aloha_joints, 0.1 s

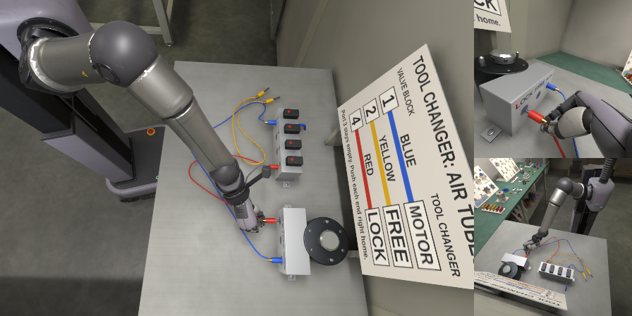R joints 133 28 -31 96 56 21 18, 459 -558 49, 53 -15 -83, -27 -96 0, 0, tips 12 31 106, 13 46 106, 5 36 62, -8 34 55. Torso joints 755. Base. Camera 342 -598 705, 14 33 -93, 97 -25 5
[2.317, 0.485, -0.537, 1.675, 0.977, 0.365, 0.319, 0.00, 0.012, 0.031, 0.106, 0.013, 0.046, 0.106, 0.005, 0.036, 0.062, -0.008, 0.034, 0.055, 0.755, 0.000, 0.000, 0.000]

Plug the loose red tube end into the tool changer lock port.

[2.306, 0.480, -0.536, 1.665, 0.990, 0.358, 0.313, 0.00, 0.015, 0.056, 0.095, 0.019, 0.020, 0.094, 0.005, 0.036, 0.059, -0.008, 0.034, 0.053, 0.755, 0.000, 0.000, 0.000]
